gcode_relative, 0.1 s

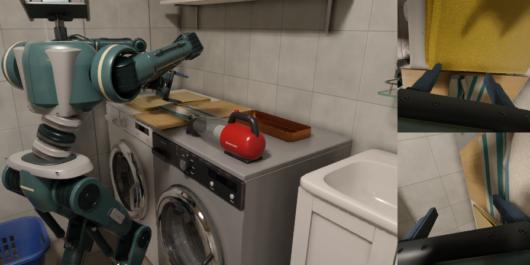R 563 -141 983, 83 -46 -31, -27 15 -95, 110. L 617 67 977, 24 -13 -96, 85 -46 27, 85. Base. Camera -752 -900 1276, 84 43 -32, 45 -89 0

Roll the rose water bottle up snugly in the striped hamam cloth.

T1 G91 G1 X-5.1 Y2.4 Z-3.5
